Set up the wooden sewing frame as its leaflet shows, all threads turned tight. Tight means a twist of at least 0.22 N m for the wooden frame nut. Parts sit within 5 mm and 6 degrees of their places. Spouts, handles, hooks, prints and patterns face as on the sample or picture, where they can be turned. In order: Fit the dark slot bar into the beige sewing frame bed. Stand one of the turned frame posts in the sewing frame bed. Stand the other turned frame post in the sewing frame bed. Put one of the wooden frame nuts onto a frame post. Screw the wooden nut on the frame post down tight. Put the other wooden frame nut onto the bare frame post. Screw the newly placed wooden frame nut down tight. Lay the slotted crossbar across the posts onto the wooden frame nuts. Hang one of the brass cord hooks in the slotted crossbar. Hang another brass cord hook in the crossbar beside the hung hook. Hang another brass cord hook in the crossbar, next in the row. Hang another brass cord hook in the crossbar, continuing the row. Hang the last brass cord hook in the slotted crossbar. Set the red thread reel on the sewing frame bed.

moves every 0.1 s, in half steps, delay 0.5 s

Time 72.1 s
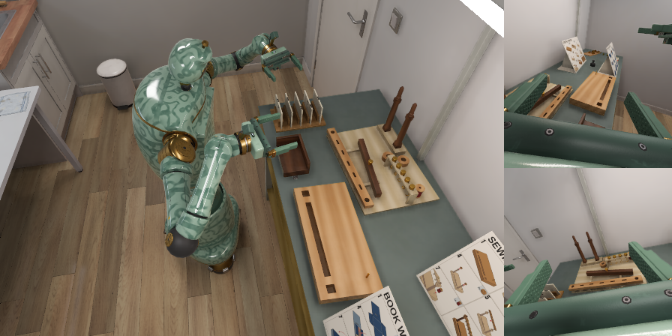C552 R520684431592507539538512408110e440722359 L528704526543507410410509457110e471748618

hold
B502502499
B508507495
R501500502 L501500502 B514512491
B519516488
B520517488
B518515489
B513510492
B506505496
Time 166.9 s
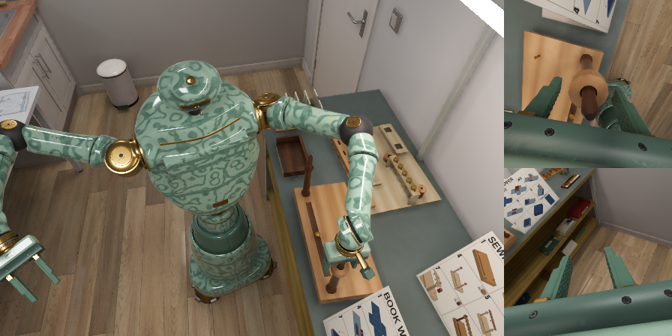C552 R370698316564553444434501425047e321668418 L553739343498600497401497485072e566673416

L529498532500492500500 B500500480
L529498532500492500500 B500500480
L529500532500492500500 B500500480
L529500530500492500500 B500500481
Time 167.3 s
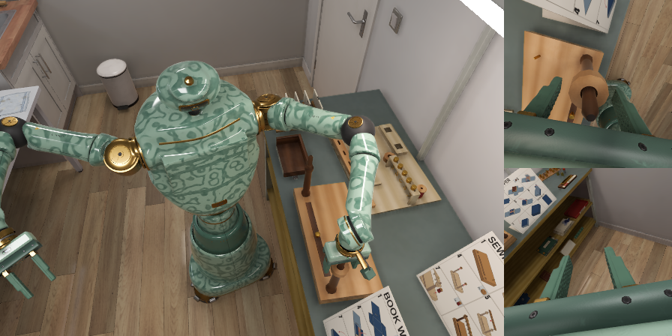C552 R364698320561553442431501428047e320668423 L553739343498600497401497485072e568673415

L523500526502494499500 B500500483
L519498521502494499500 B500500486
L515498516 B500500489
L511500511500498500500 B500500493
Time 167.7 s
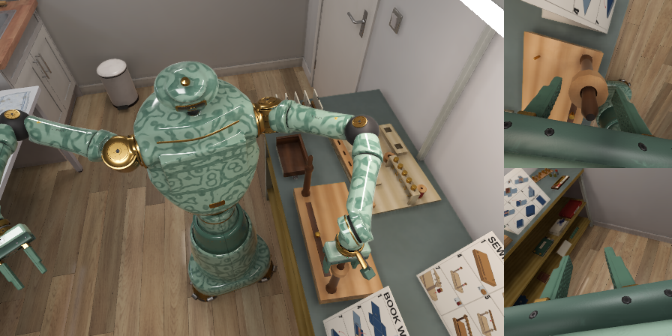C552 R356698325558553438426501432047e318668431 L553739343498600496401497485072e571672415

hold
hold
hold
hold
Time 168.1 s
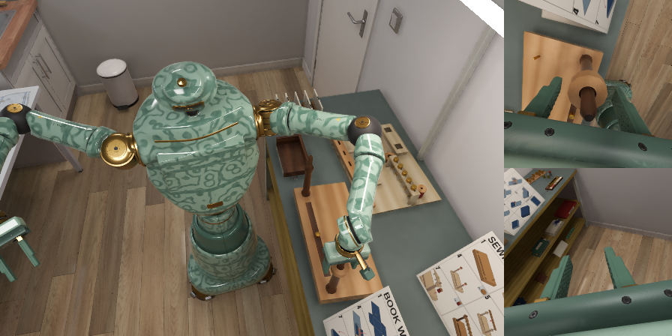C552 R352698329555553436424501435047e317668436 L552738343498600497401498486072e572672414

hold
hold
L498500501500500500493
Le498494501
hold
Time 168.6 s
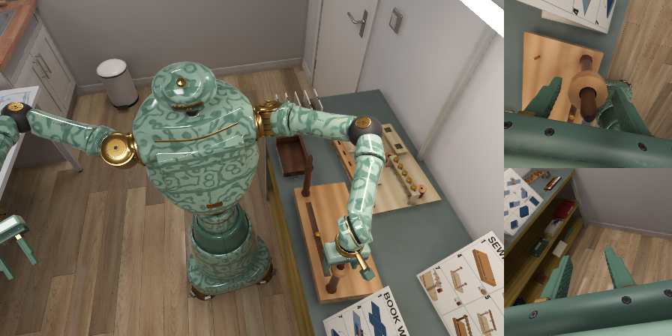C552 R351698329555553436424501436047e317668437 L553739343498600497401498486072e572672414

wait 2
L502500499502500499500
L502502499505500496500e489490489
L500502500506500498500e487484488
L500500500504494500500e490488491
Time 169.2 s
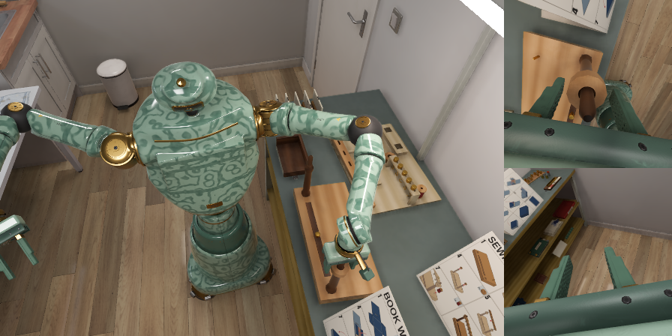C552 R351698329555553436424501436047e317668437 L552739343498600497401498486065e572671414

L501498502503458501500
L501500502502422499500
L500500500500406500500
L500500500500402500500e502506499
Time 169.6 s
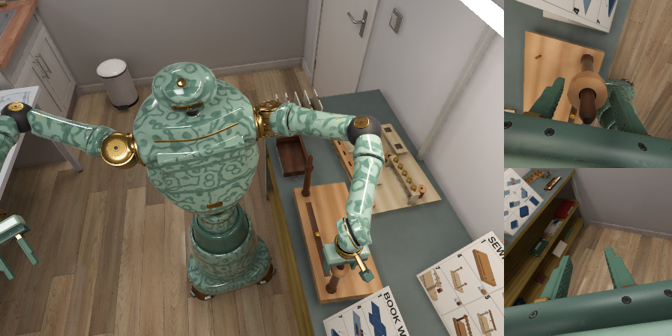C552 R351698329555553436424501436047e317668437 L552739342499600500401499485065e570669412

L501500502500402500500
L501500502500404500500
L500498500500404500500e502504499
L498498501502402499500
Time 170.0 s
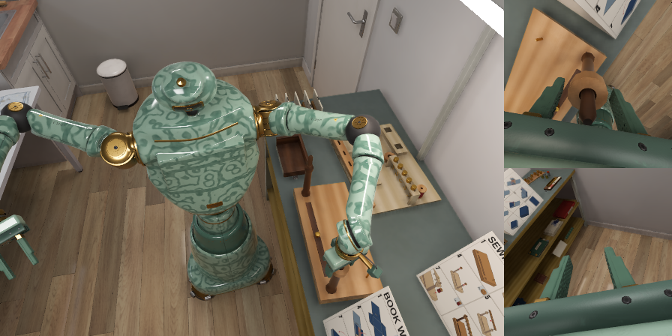C552 R351698329555553436424501436047e317668437 L553739343499600501426500433065e569668411

L500498500502402499500
L501500502500402500500e503506501
L501500502500402500500
L501500502500404500500
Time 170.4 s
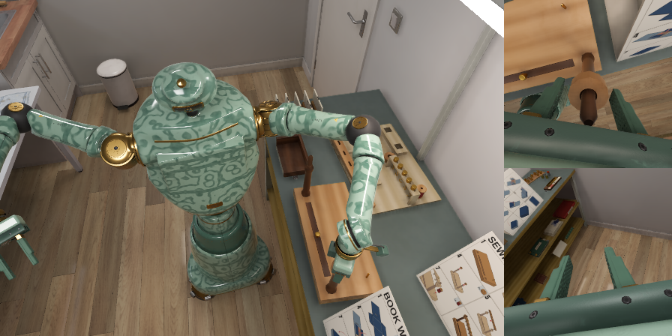C552 R351698329555553436424501436047e317668437 L553739343499600501482500402065e570669411

L500498500500404500500
L498500501500410500500
L500500500500444500500
L500498500500480500500
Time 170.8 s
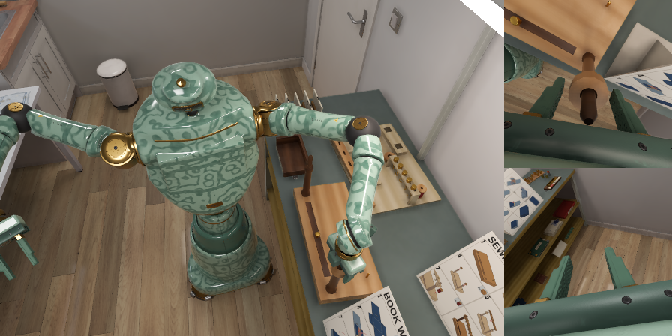C552 R351698329555553436424501435047e317668437 L553739343499600501554501416065e570670411

hold
hold
hold
L501500502
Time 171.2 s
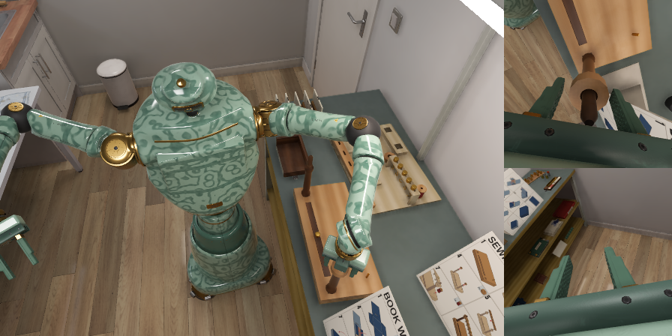C552 R351698329555553436424501436047e317668437 L553739343499600501592501462065e570670411

L501500502500506500493
L499500503500516500500
L499500503500518500500
hold
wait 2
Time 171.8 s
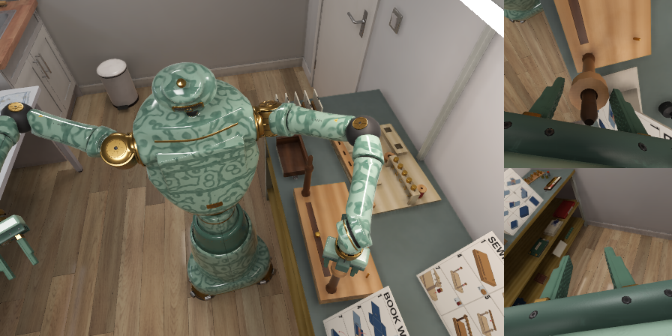C552 R351698329555553436424501436047e317668437 L553739343499600501592501462057e570670411

L500500500500500500489
hold
hold
hold
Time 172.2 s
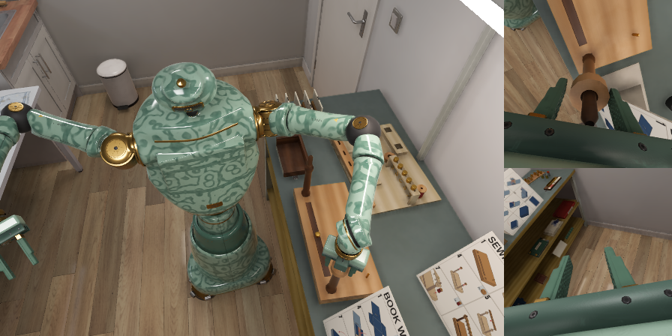C552 R351698329555553436424501436047e317668437 L553739343499600501589501454058e570669411

L501500502500520500500
L500500500500556500500
L500500500500580500500
L498502501500586500500
L496502501500590500500
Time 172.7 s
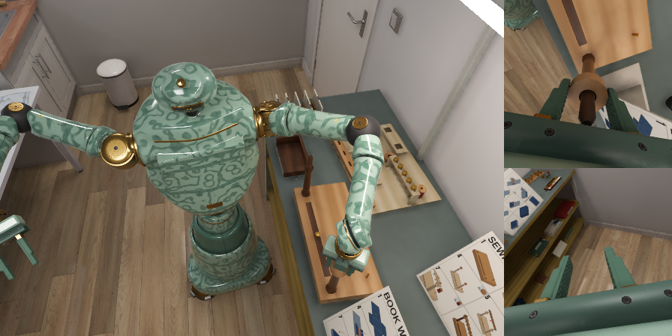C552 R351698329555553436424501436047e317668437 L553739343499600501589501454050e570669411

L498502501500590500500e502504499
L500502500501568502500
L498502501501534502500
hold
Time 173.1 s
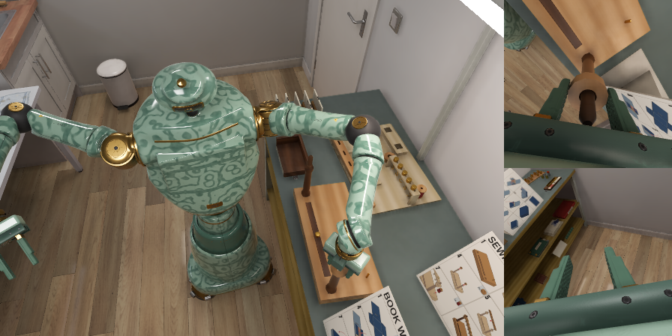C552 R351698329555553436424501436047e317668437 L553739343500600501555501416048e569668411

hold
hold
L499502503500502500516
hold
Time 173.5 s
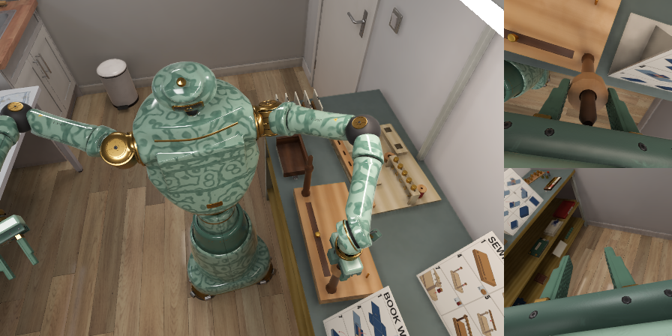C552 R351698329555553436424501436047e317667437 L553740343499600501512501401050e569668411

hold
hold
hold
hold
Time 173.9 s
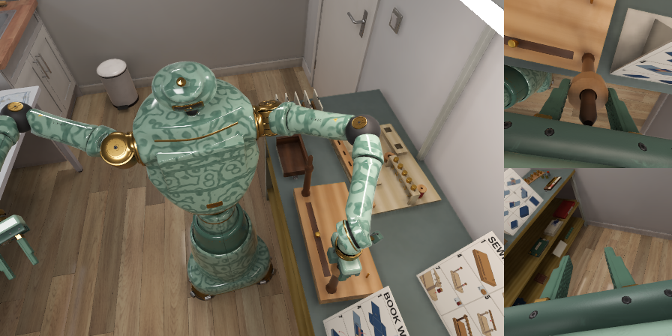C552 R351698329555553436424501436047e317667437 L552740343500600501510501401066e569668411

L500484500
L500468500
L500454500
L500446500
L500444500
L501444502
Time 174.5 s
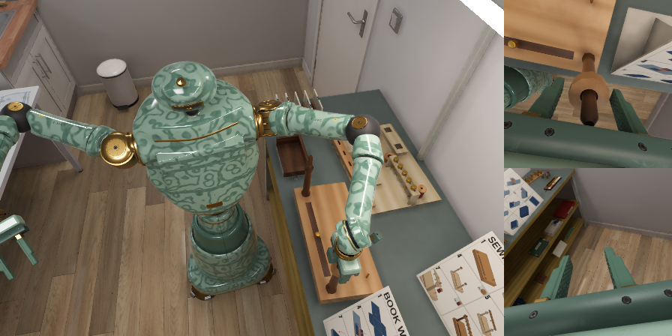C552 R351698329555553436424501436047e317667437 L552740343500600501510501400066e569668411

L501444502
L500446500e493484503
L500456500e493486503
L500470500e492486501
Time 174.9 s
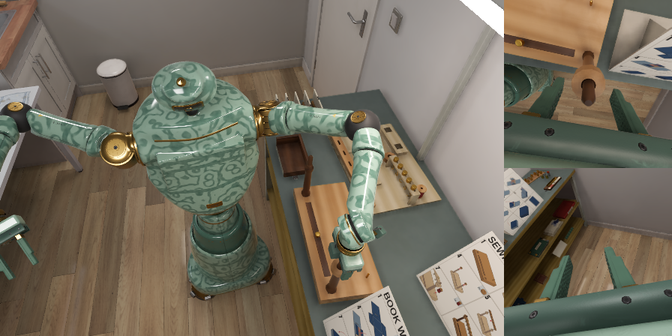C552 R351698329555553436424501436047e317667437 L553728343500600501510501400066e567662412

L498484501
hold
hold
hold
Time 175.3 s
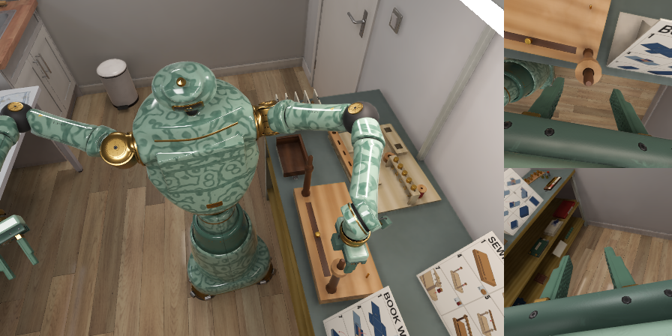C552 R351698329555553436424501436047e317668437 L553717343500600501510501400066e566658414

hold
hold
L500500500
hold
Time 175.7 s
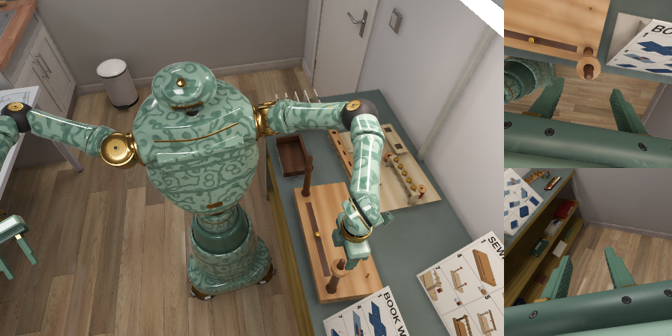C552 R351698329555553436424501436047e317668437 L552715342500600501510501400066e565657414

hold
B499500500
B492501504
B479504510
B465506516
B454507521
B447508525
B444509526
B446509525
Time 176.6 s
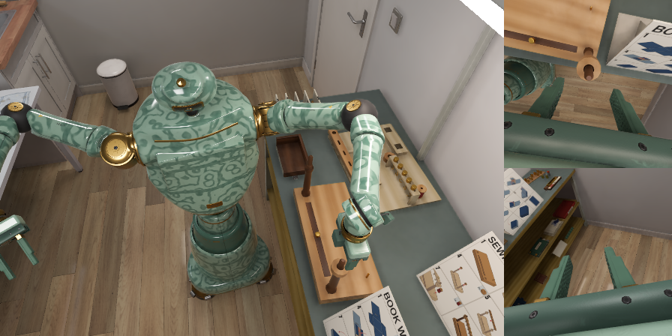C552 R352698330556554436424501435047e317668439 L553715345500600501511501401066e565657419

B452508522
B462506518
B475504512
B489502505
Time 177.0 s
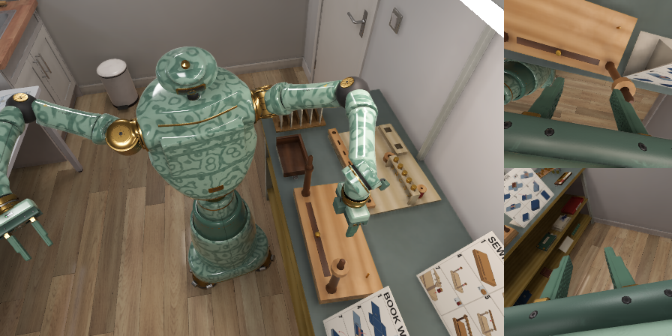C552 R358698346560553440429501430047e316668453 L558715375500600501517501402066e564657451

hold
hold
hold
hold
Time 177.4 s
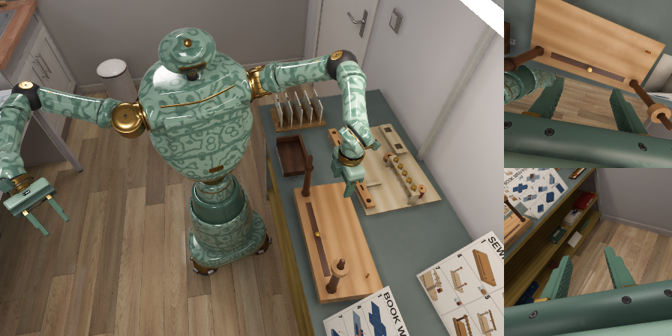C552 R363697361563553444433501426047e314668463 L560714402499600500524500403066e562657475

L506484510499498498500
L519472516499494498500
L538464531496488495500
L553460548495482493500
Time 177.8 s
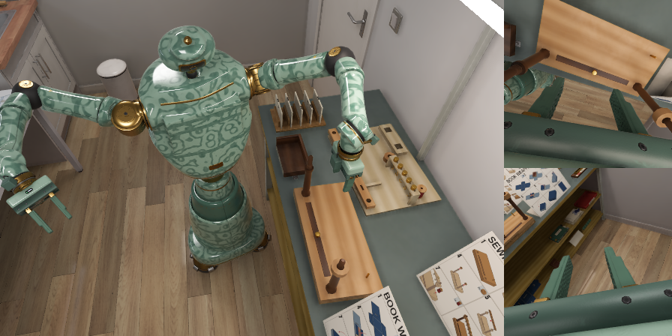C552 R363698361564553444434501425047e314668463 L560715403499600501524501403066e562657475

L564460559495478491500
L571462562495476491500e516498564
L574466564495476491500e517506566
L574470568494476490500
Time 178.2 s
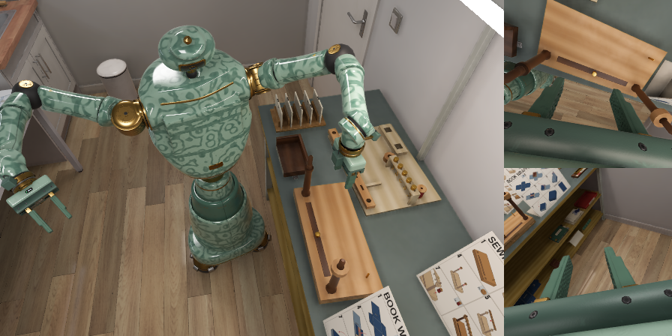C552 R363698361564553444434501425047e314668463 L563711406501600500527500404066e563654480

L572474571494474490500
L569478574495474491500
L566484577495474493500
L565490580494476496500
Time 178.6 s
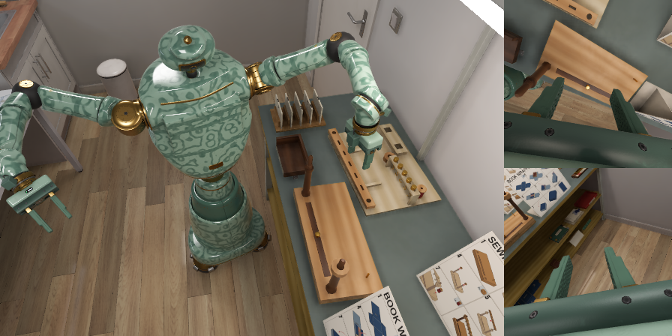C552 R363698361564553444434501425047e314668463 L580701420508600495545492411066e567654494

L560496584494476496500
L555500588496476495500e509542563
L551508592496476500500
L548516591496476501500
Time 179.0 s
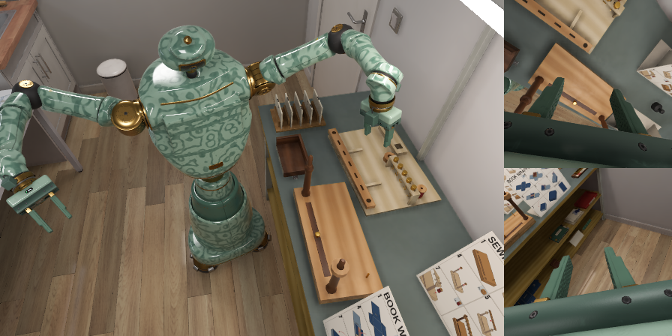C552 R363698361564553444434501425047e314668463 L593697434515599492559485420066e569656509

L542520587496478501500
L536524582496480501500
L525524565499484503500e507576523
L514520542501490502500e504554511
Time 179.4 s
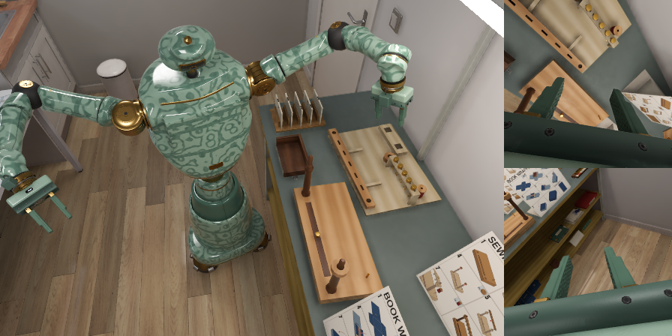C552 R363698361564553444434501425047e314668463 L606696452519598490572480433066e571666524

L509516529501494502500e499522513
L509514529500494500500e492498523
L510516531500494500500e484486532
L510516531499494503500
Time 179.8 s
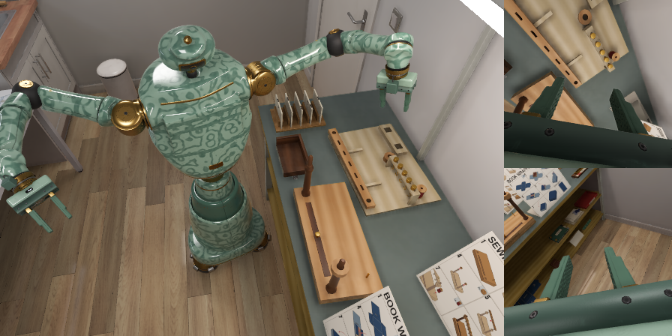C552 R363698361564553444434501425047e314668463 L615701470518598489581478446066e572681532

L513526540500490504500
L518548557498486507500
L517566566495486508500
L515576565495486510500
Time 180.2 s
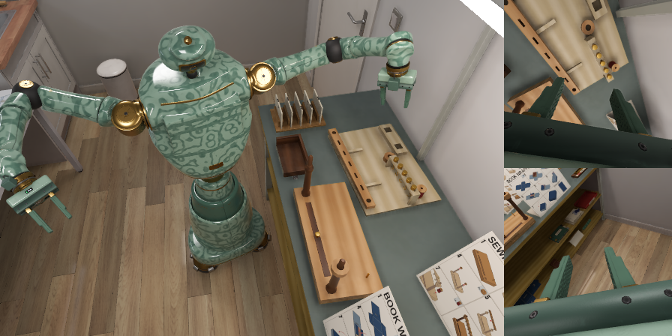C552 R363698361564553444434501425047e314668463 L618705477518598489584479450066e571683537

L512584558498488511500
L510588548498492511500
L509592535498494511500
L509596522501496513500
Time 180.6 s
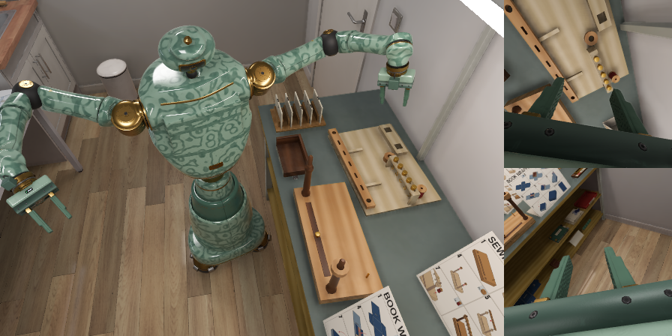C552 R363698361564553444434501425047e314668463 L622715489514598488590482459066e566681546

L508598505502500512500
L509598490504506509500
L518592476505510507500
L532580462508514503500
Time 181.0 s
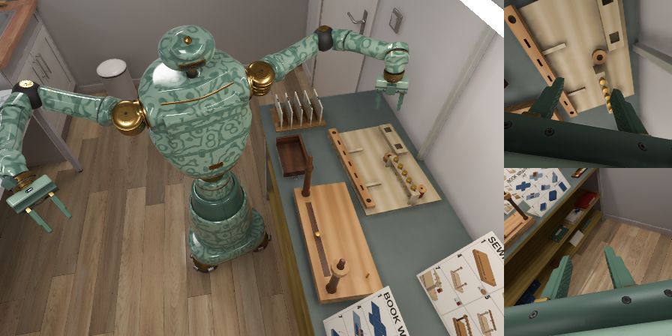C552 R363698361564553444434501425047e314668463 L624735499506599487594490466066e563683550

L543570451511518500500
L549564444513520495500
L544562453512518493500
L529568469509512495500
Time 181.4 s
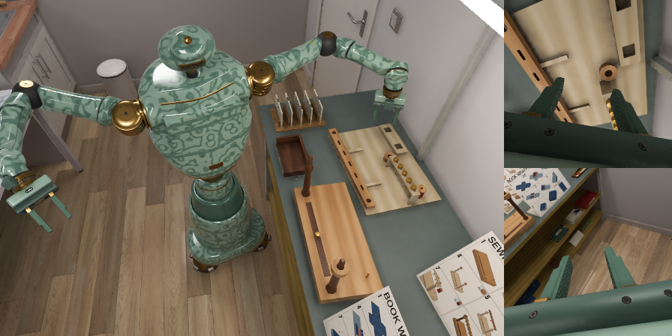C552 R363698361564553444434501425047e314668463 L627757498498599489593498463066e568688543

L516564485503506497500
L507548495
L502526499
L500510500
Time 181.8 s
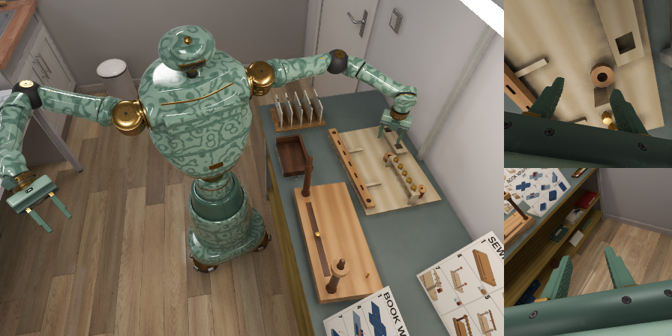C552 R363698361564553444434501425047e314668463 L636772487498600498587501450066e576698522

hold
hold
L499516498
L499534496
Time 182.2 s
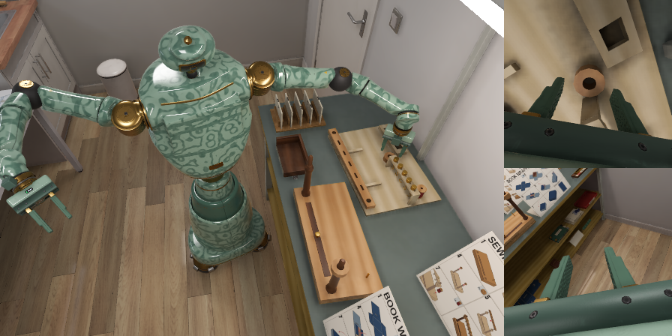C552 R363698361564553444434501425047e314668463 L638783485499600499585501448066e576705514

L499536498
L500526500
L500514500
L500504500
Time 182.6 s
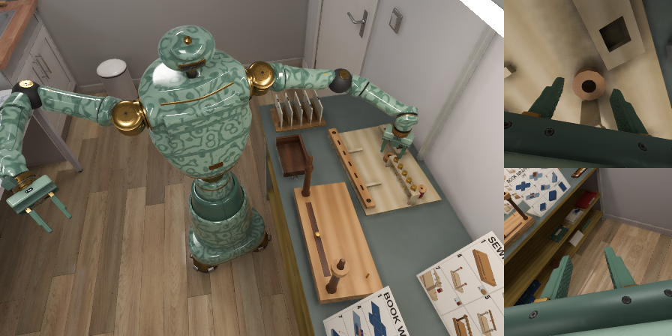C552 R363698361564553444434501425047e314668463 L638785485499600499585500448066e576706513

hold
L500498500500500500472
hold
hold
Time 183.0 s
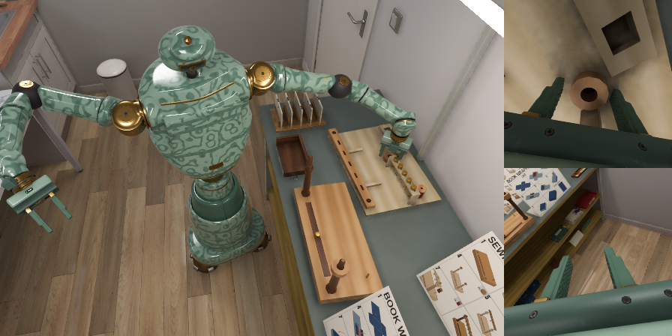C552 R363698361564553444434501425047e314668463 L638791485499600499586500448066e576709510

hold
hold
hold
L500484500
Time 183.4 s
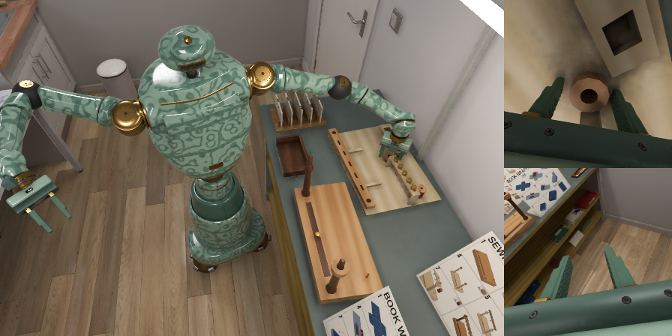C552 R363698361564553444434501425047e314668463 L638791485499600499585500448048e576709510

L498466501
L496448500
L491432499500498500500
L480418493
L467410487501496502500
